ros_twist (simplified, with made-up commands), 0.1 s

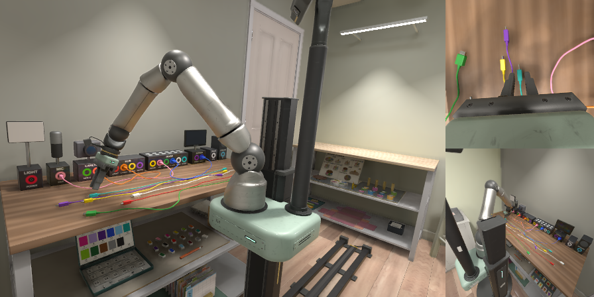R 392 -440 44, 42 0 -91, 1 -100 0, 21. Base. Camera 655 490 364, -70 -70 -17, -71 70 6

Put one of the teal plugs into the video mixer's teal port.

twist: {linear: {x: 0.005, y: -0.001, z: -0.066}, angular: {x: -0.01, y: -0.04, z: 0.05}}
gripper: {position: 0.021}
cmd_vel: {linear: {x: 0.000, y: 0.000}, angular: {z: 0.00}}
